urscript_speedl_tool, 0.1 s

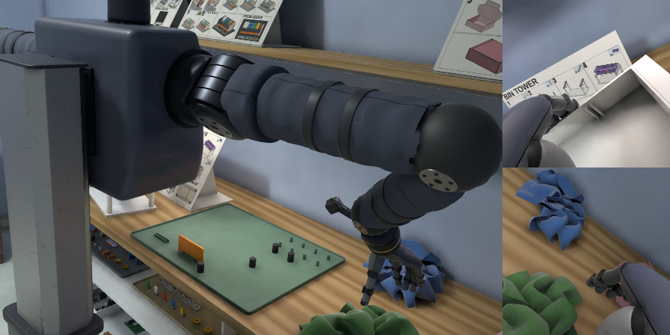R 302 501 805, 0 100 0, 78 0 62, 96, tips 15 -12 123, 21 106 124, 4 106 125, -13 107 122, -28 104 102. L -271 350 1431, 0 100 -1, -49 0 -87, 96, tips 15 12 122, 21 -112 120, 5 -110 124, -13 -111 120, -28 -104 102. Base. Camera 653, 2 31 95, 100 -8 0

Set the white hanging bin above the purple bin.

speedl(in_tool([0.000, 0.000, 0.000, 0.00, 0.00, 0.00]), a=5) # right
rq_move(0) # right
set_thumb([0.000, 0.000, 0.000]) # right
set_index([0.000, 0.000, 0.000]) # right
set_middle([0.000, 0.000, 0.000]) # right
set_ring([0.000, 0.000, 0.000]) # right
set_little([0.000, 0.000, 0.000]) # right
speedl(in_tool([-0.236, 0.012, -0.035, 0.06, -0.03, 0.60]), a=5) # left
rq_move(9) # left
set_thumb([0.000, 0.000, 0.000]) # left
set_index([0.000, 0.000, 0.000]) # left
set_middle([0.000, 0.000, 0.000]) # left
set_ring([0.000, 0.000, 0.000]) # left
set_little([0.000, 0.000, 0.000]) # left
set_base([0.000, 0.000, 0.00])
